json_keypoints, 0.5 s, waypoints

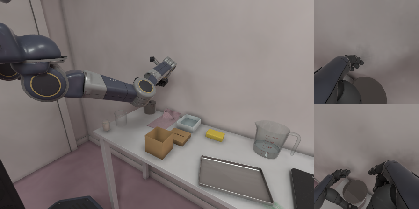R 704 -137 221, -16 52 -84, 96 29 0, 72, tips 15 -12 123, 16 105 124, 6 43 74, -10 40 66, -21 39 60. L 732 -59 110, 64 -50 -59, -61 -79 1, 96, tips 15 24 117, 21 -117 117, 4 -118 119, -12 -118 115, -28 -114 95. Camera -81 -713 499, 76 53 -38, 57 -82 0
{"right": {"points": [723.1, -199.3, 321.1, 660.2, -150.1, 220.5, 747.9, -123.1, 220.6], "thumb": [15.1, -12.3, 123.0], "index": [15.6, 105.5, 123.8], "middle": [5.9, 43.5, 74.1], "ring": [-10.2, 40.1, 66.4], "little": [-21.5, 39.3, 59.6]}, "left": {"points": [655.6, 0.5, 180.2, 696.8, -105.2, 110.3, 767.7, -13.4, 109.4], "thumb": [15.2, 23.6, 117.0], "index": [20.9, -116.9, 117.4], "middle": [4.0, -117.9, 118.6], "ring": [-12.5, -117.7, 115.0], "little": [-28.1, -114.4, 94.8]}}

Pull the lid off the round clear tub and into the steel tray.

{"right": {"points": [723.1, -199.1, 321.3, 660.6, -149.8, 220.7, 747.4, -123.1, 220.8], "thumb": [14.9, -12.0, 123.1], "index": [15.5, 105.6, 124.0], "middle": [5.9, 43.5, 74.0], "ring": [-10.2, 40.1, 66.2], "little": [-21.2, 39.4, 59.6]}, "left": {"points": [664.4, -6.0, 109.3, 705.9, -111.7, 39.4, 776.7, -19.8, 38.7], "thumb": [15.1, 23.8, 116.5], "index": [20.9, -117.0, 117.3], "middle": [4.0, -117.8, 119.1], "ring": [-12.6, -118.2, 114.5], "little": [-28.2, -114.8, 94.4]}}
